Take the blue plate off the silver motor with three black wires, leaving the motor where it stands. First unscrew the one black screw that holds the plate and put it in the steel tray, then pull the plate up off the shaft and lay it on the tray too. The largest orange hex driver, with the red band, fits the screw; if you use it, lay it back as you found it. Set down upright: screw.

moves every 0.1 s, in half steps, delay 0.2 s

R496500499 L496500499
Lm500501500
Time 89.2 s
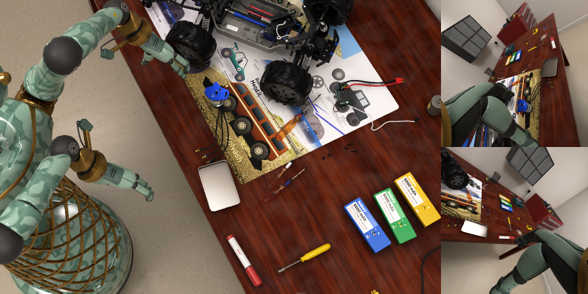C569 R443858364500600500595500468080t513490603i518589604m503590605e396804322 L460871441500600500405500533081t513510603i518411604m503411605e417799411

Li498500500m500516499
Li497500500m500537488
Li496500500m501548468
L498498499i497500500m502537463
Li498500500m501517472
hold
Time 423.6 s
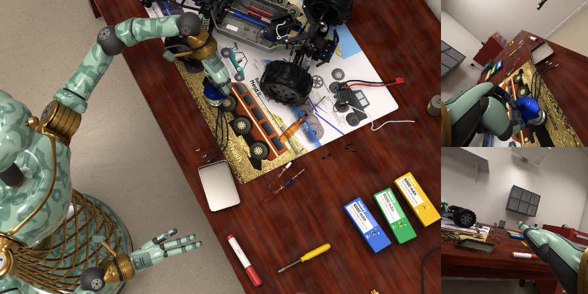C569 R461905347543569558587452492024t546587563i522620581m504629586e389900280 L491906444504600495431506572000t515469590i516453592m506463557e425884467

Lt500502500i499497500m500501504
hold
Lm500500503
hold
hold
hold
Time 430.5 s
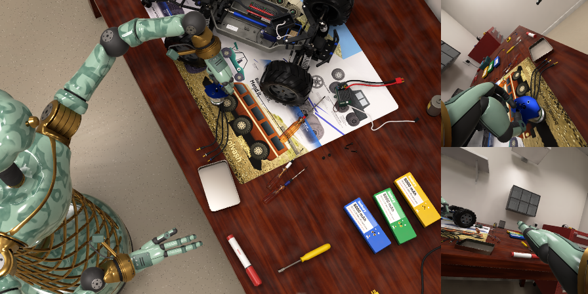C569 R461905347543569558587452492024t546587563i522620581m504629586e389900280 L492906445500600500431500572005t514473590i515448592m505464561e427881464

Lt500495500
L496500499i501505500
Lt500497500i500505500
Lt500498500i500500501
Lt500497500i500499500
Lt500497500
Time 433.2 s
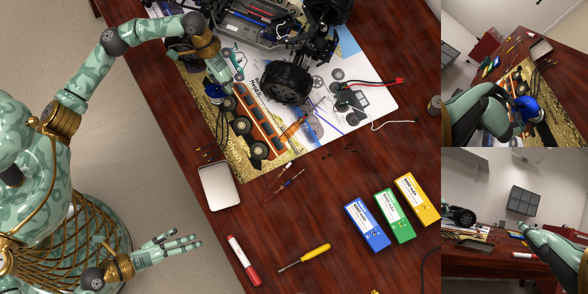C569 R461905347543569558587452492024t546587563i522620581m504629586e389900280 L492906445500600500431500572004t514472590i515448592m505464560e427881464

L498502499
hold
hold
L496498499
hold
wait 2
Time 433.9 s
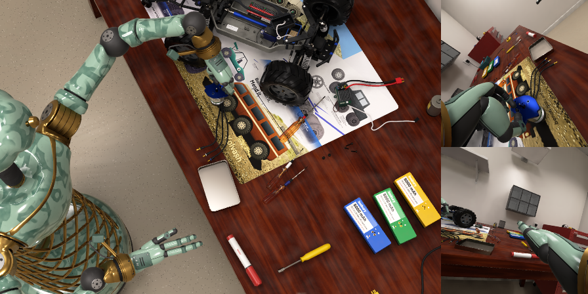C569 R461905347543569558587452492024t546587563i522620581m504629586e389900280 L492906445500600500431500572005t514473591i515448592m505464562e427881464

Lt500495500i501505500
hold
Lt500495500i501505500
Lt500497500i500506500
Lt500497500i500501500
Lt500499499
Li501503498m500500499
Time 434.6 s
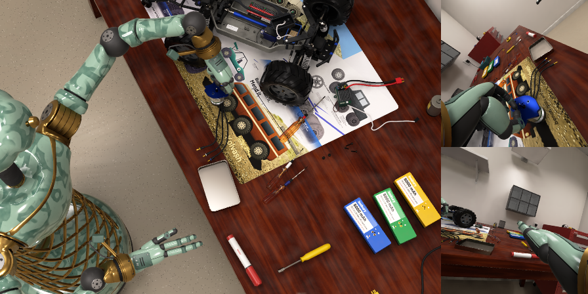C569 R461905347543569558587452492024t546587563i522620581m504629586e389900280 L492906445500600500431500572000t514468591i516453592m505464562e427881464

Lt501500499m500500498
hold
Lm500500498
Lt500499499m500500498
hold
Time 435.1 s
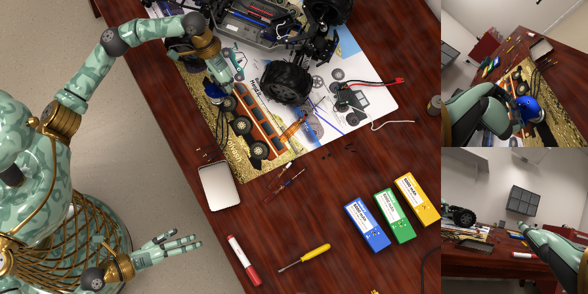C569 R461905347543569558587452492024t546587563i522620581m504629586e389900280 L492906445500600500431500572000t515468590i516454592m505464560e428881464

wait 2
Li500501500
Lt500500501i500501500
Lt500502500i500498500
Lt500503500i500497499
Lt500505500i500496500
Lt500503500i500497500
Li499497500m500500501
Lm500500502
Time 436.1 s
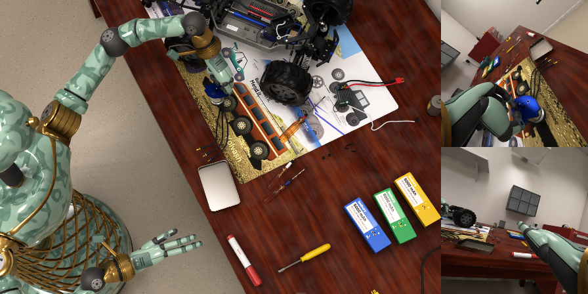C569 R461905347543569558587452492024t546587563i522620581m504629586e389900280 L492906445500600500431500572002t514472590i516451592m505464559e427881464

L497500497499500498500m500500503
L497502495493500494500
L497502497494500492500m500500502
L496502499497500495500
hold
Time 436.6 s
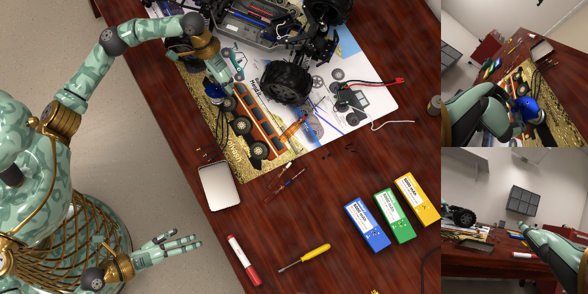C569 R461905347543569558587452492024t546587563i522620581m504629586e389900280 L493907445503600497431504572005t514473590i515448592m505464561e427882465

hold
hold
Lt500501501
hold
hold
L498500499
hold
L498500499t501500500
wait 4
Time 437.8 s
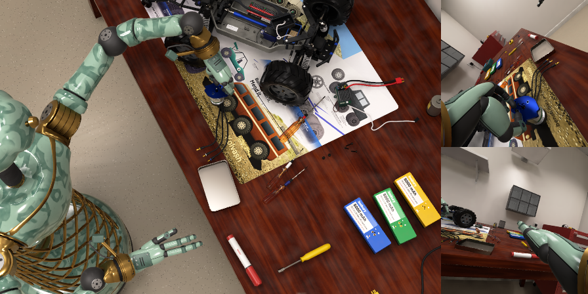C569 R461905347543569558587452492024t546587563i522620581m504629586e389900280 L493907445504600497431505572005t515473590i515448592m505464562e426883466

Lt499496500i500505500
hold
Li501505500
Lt500497500i501505500
Lt500502500i500505500
Lt500501500i500501500
Lt500499499i500501499m500500499
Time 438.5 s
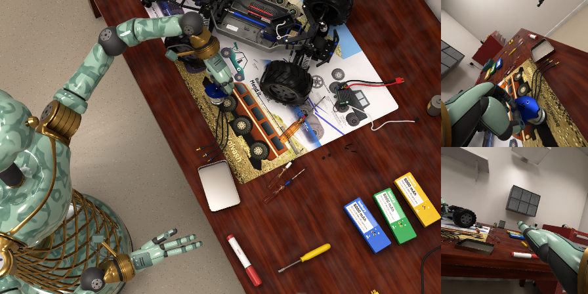C569 R461905347543569558587452492024t546587563i522620581m504629586e389900280 L493907445504600497431505572000t514470591i516454592m505464562e426883466

Li500501498m500500498
Lt501497499i501503499m500500497
L496500499
Lm500500498
Li500502499m500500498
hold
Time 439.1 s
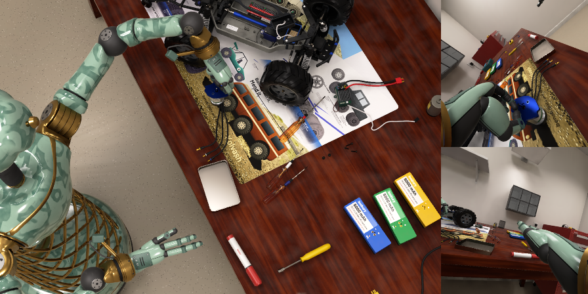C569 R461905347543569558587452492024t546587563i522620581m504629586e389900280 L493907445504600497431505572000t515470590i516455592m506464559e426883466

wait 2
L498498499
hold
L497496497
hold
L496496499
hold
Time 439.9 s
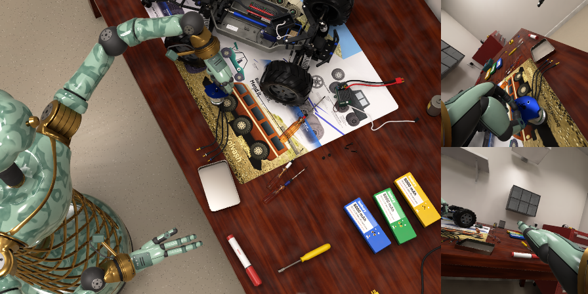C569 R461905347543569558587452492024t546587563i522620581m504629586e389900280 L493906445504600497431505572000t515470590i516455592m506464558e426883466

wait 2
L496498499i500502499
hold
L496498499t500499500
L496496499
hold
L497496497t500498499
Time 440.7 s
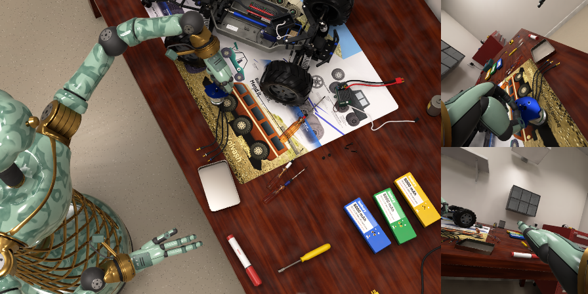C569 R461905347543569558587452492024t546587563i522620581m504629586e389900280 L493906445504600497431505572000t515469590i516455591m506464558e426883466

hold
hold
L496498499
hold
hold
L496498499
L496496499
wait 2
